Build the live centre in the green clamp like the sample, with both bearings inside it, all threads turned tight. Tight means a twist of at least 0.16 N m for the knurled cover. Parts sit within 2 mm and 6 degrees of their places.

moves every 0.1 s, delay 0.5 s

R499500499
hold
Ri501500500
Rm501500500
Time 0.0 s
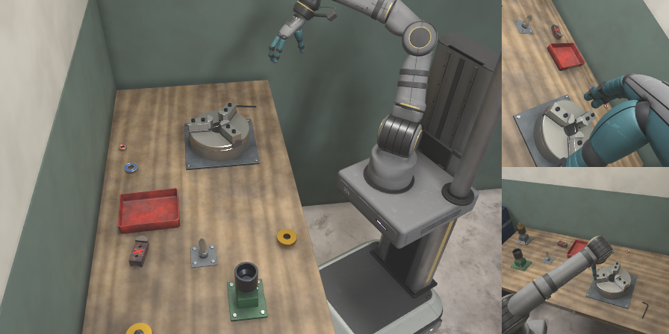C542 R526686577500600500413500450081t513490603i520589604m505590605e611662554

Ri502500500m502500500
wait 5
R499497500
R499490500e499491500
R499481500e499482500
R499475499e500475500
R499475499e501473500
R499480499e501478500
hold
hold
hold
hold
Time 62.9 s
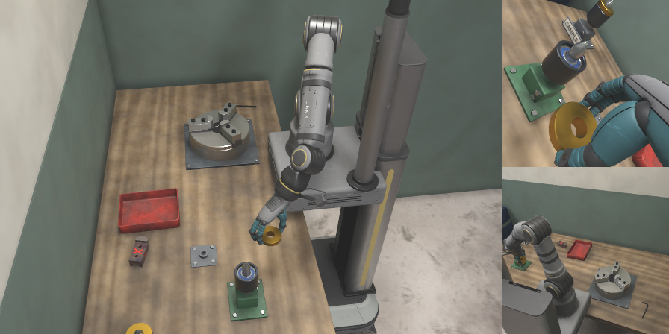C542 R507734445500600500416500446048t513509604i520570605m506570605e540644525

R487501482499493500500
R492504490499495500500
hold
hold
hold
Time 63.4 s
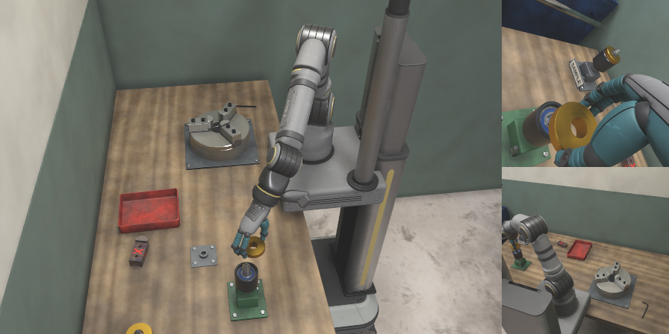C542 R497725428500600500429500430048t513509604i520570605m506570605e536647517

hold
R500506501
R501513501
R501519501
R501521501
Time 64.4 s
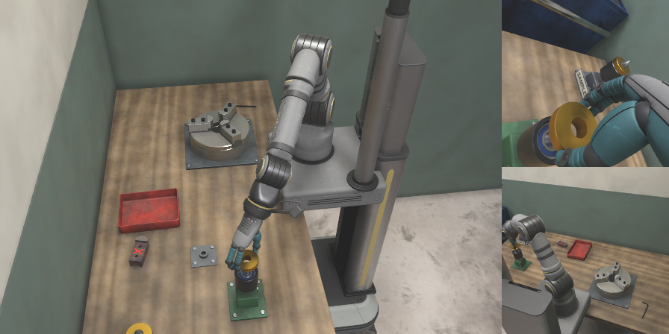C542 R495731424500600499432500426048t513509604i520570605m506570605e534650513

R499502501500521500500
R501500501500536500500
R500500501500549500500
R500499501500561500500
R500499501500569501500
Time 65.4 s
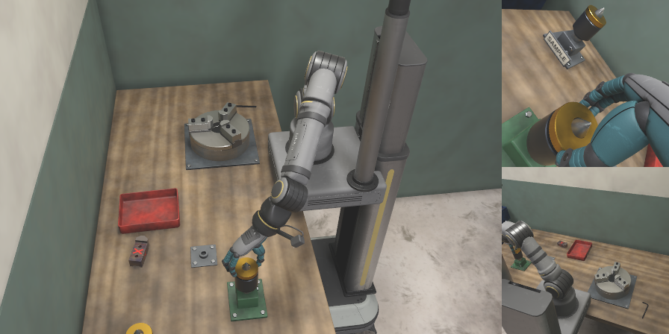C542 R495737424501600499401501486048t512509604i520570605m506570605e543658499

hold
R500499502
hold
hold
hold
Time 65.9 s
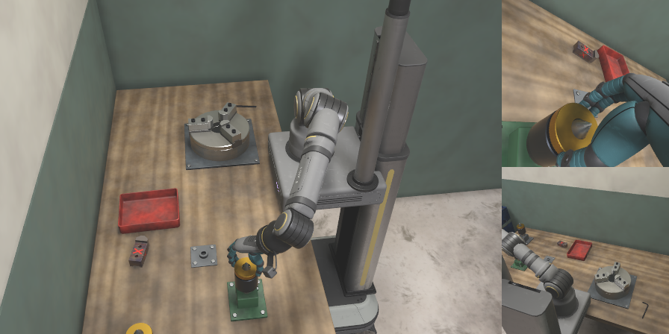C542 R495737424499600500422500562048t512509604i520570606m506569605e540677484

R499500501t501512499i499495500m500494499
Rt499500500i500500501m500500501
Rt500499500i500501500m500501500
Rt500499500i500502500m500502500
Rt500499500
Rt500498500i500503500m500503500
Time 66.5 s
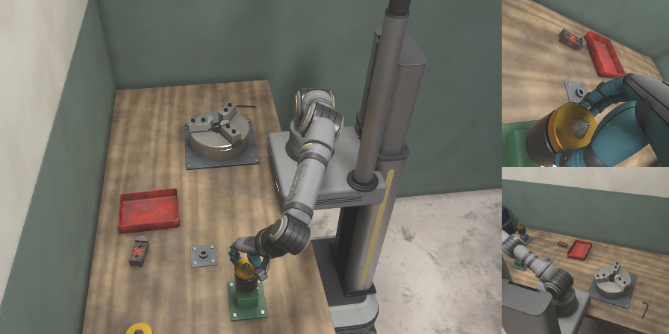C542 R495737424499600500426500567051t513507604i520571606m506570606e539679483

Rt500491500i500508500m500508500
Rt500490500i500510500m500510500
Ri500507499m500508499
Rt500497500
R492499500499497500500
R479499497499491500500
R467499497500486500500
R462500500500482500500
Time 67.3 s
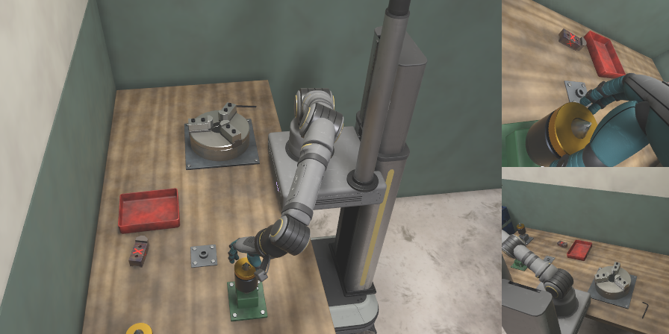C542 R495737424499600500426500567071t513497604i520581606m506580606e539679483

R463500506500481500500
R468499514500481500500t499505501
R477499521500480500500t496507501
R490499526500480500500t492508501
R505500525500479500500t488506501
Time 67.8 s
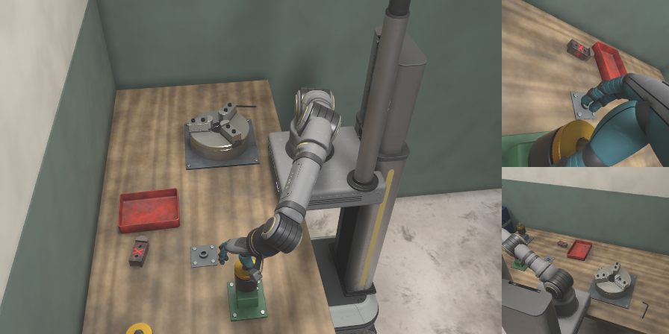C542 R487737423500600500418500557076t514493604i520582605m506582605e537678484

R519501520500479500500t485501500
R527502508500479500500t487495499
R531502496500479500500t492491498
R529501483500480500500t497489498
R523500472500480500500t502489498
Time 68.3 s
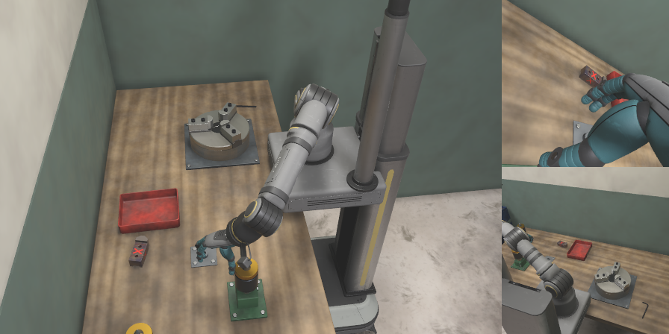C542 R478737430500600499406500535065t519504605i520582605m506582605e537666491

R512499465500480500500t505491499
R499499463500480500500t509495500
R487499467500480500500t511499501
R475499475499481500500t512503502
R470499486499481500500t507507502
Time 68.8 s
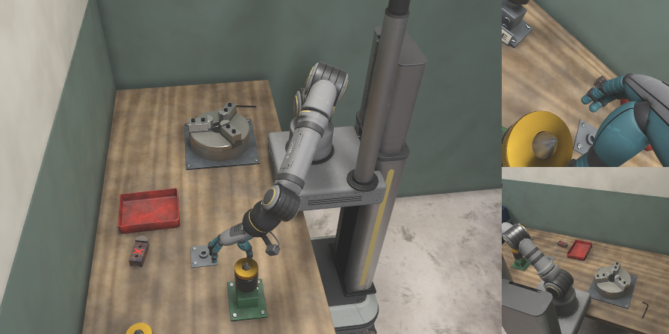C542 R489738428500600500400500507072t501498603i520582605m506582605e542660497

R470500499499481500500t502508502
R475500511500480500500t496509502
R483500521500480500500t492507502
R496501526500479500500t488504502
R511502526500479500500t486497500
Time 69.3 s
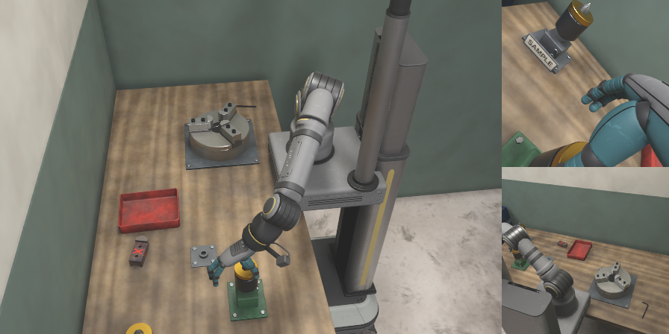C542 R485737416500600500402500479079t519490603i520582605m506582605e538664493

R525502518500479500500t487491499
R534502508500479500500t490486498
R537501495500479500500t496484497
R535500483500480500500t502486498
R527499474500481500500t507491499
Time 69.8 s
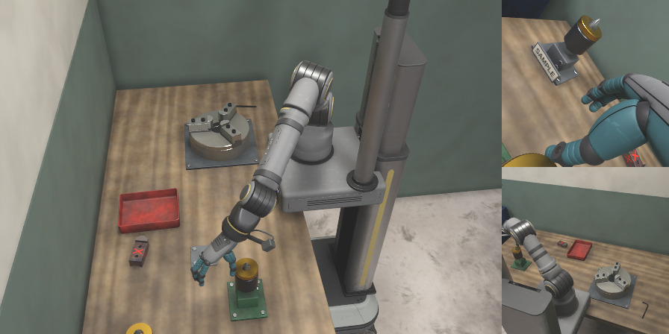C542 R479737422500600499411500454059t517510606i520582605m506582605e533658501

R516500467500481499500t510497501
R504500466500480499500t511503502
R491500469500480499500t509507502
R481500478499480500500t504510502
R474499490499480500500t498510502
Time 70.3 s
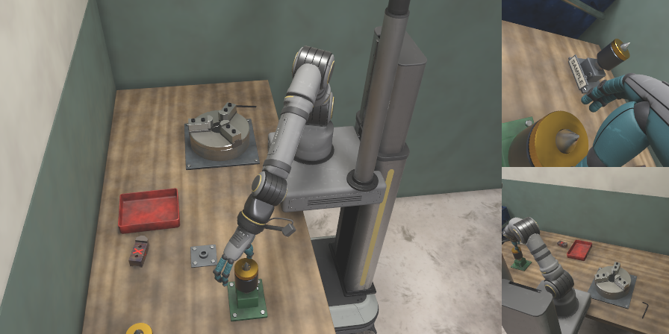C542 R492738420500600500427500431080t503489601i520582605m506582605e534654505

R474499504499480500500t494509502
R477500517499480500500t491506502
R487501526499480500500t489499501
R501502531500479499500t488490499
R517502529500479499500t486483498
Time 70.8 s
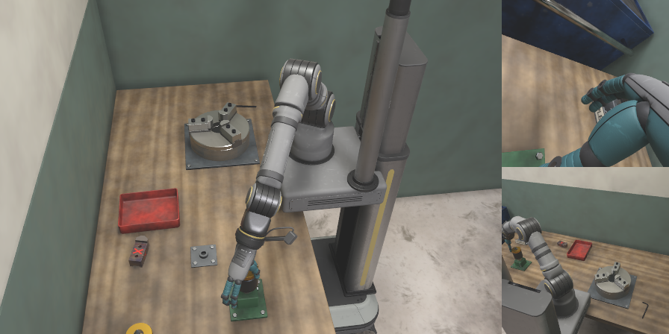C542 R491738409500600500448500414075t525494603i520582605m506582605e524660501

R530502523500479499500t493480497
R537501512500480500500t499483497
R539500500500480500500t504489498
R535500488500480499500t507495500
R529499478500480499500t509500501
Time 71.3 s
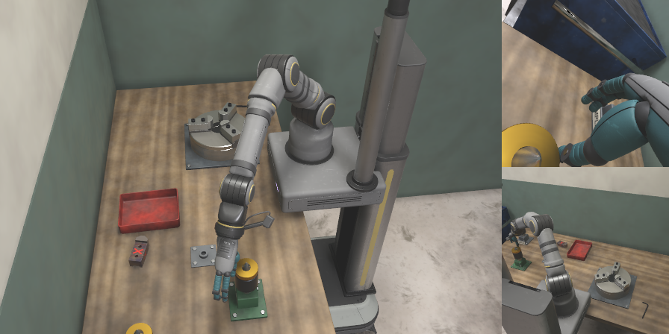C542 R486737417500600500473500404062t508507605i520582605m506582605e513658511

R518499472500480499500t509505502
R505499470499480500500t504509502
R491500475499480500500t498510502
R481500484499480500500t494510502
R474501497499480500500t490508502
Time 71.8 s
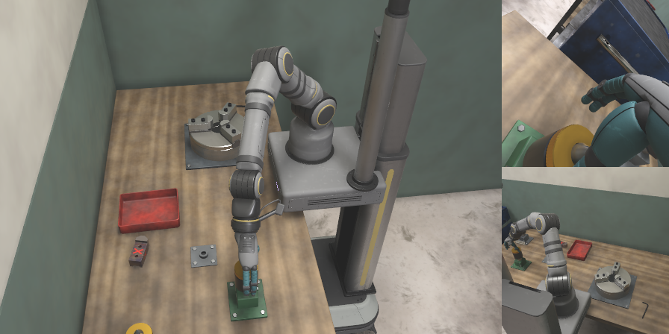C542 R500738417500600500501500400081t511485601i520582605m506582605e510659513

R470502510500479500500t486502501
R472502522500479499500t486495500
R476503531500479499500t488488499
R489501537500480499500t494486498
R505500540500480500500t498489498
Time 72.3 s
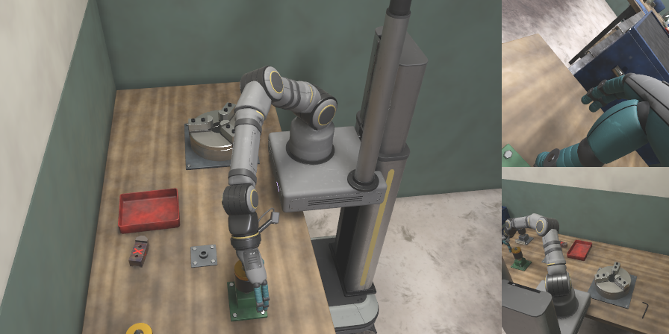C542 R499737407500600500527500404065t524505605i520582605m506582605e503670507

R514499534500483500500t503496500
R512499523t505499500
Rt505501501
hold
hold
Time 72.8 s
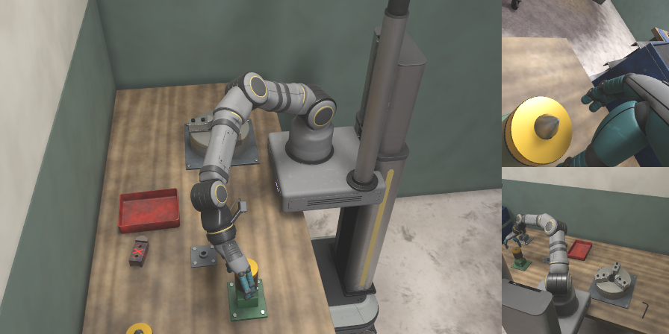C542 R491738419500600500553500415072t507498604i520582605m506582605e495674513

hold
hold
hold
Rt500505500i500494500m500495500
hold
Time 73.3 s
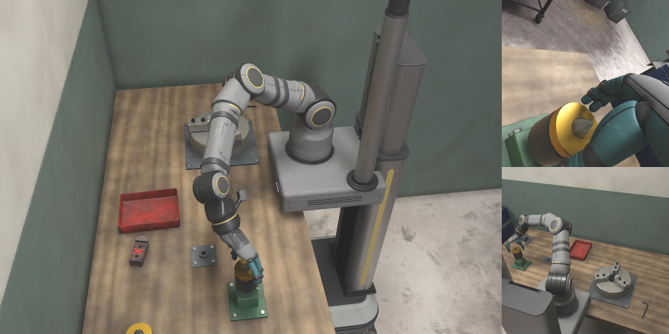C542 R495738424500600501561500420073t512497605i520582605m506582605e494673517

Ri500494500m500495500
Rt500504500i500494500m500495500
Rt500504500i500494500m500495500
Rt500504500i500494500m500495500
Rt500504500i500494500m500495500
Rt500504500i500500501m500495500
Rt500504500m499500500
Rt501500500i500499500m500499500
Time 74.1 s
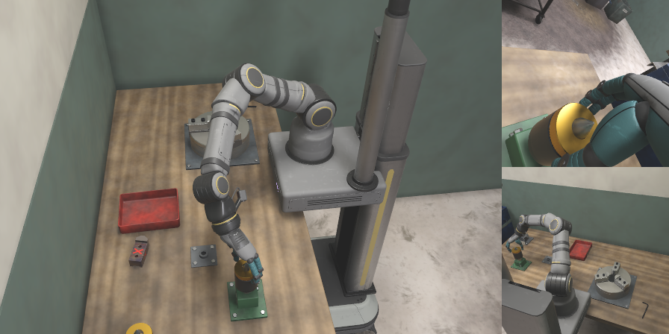C542 R495738424500600501560500420058t512503605i520572605m506574605e494673517

Rt501509499i499492499m500495499
Rt501518498i499488498m500489498
Rt501524496i499486498m500487497
Rm500488498
R500499502500506500500t501525496i499485499m500487498
R500499502500517500500i499485498
